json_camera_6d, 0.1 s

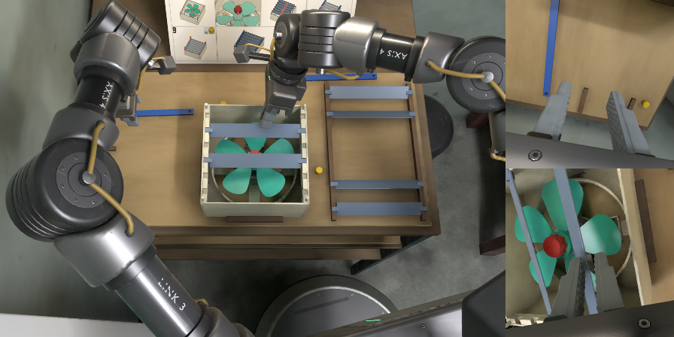R 27 -99 979, -26 59 77, 0 -79 61, 12. L -225 -111 926, -2 31 95, 1 95 -31, 37. Base. Camera 1045, 1 -31 -95
{"right": {"position": [0.027, -0.099, 0.979], "rotation": [-0.967, -0.156, -0.203, 0.001, -0.794, 0.609], "gripper": 0.012}, "left": {"position": [-0.225, -0.111, 0.926], "rotation": [1.000, -0.008, 0.021, 0.014, 0.950, -0.313], "gripper": 0.037}, "base": [0.000, 0.000, 0.000]}

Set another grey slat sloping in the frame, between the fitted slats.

{"right": {"position": [0.029, -0.104, 0.977], "rotation": [-0.967, -0.123, -0.225, 0.003, -0.883, 0.469], "gripper": 0.012}, "left": {"position": [-0.225, -0.111, 0.926], "rotation": [1.000, -0.008, 0.021, 0.014, 0.950, -0.313], "gripper": 0.037}, "base": [0.000, 0.000, 0.000]}
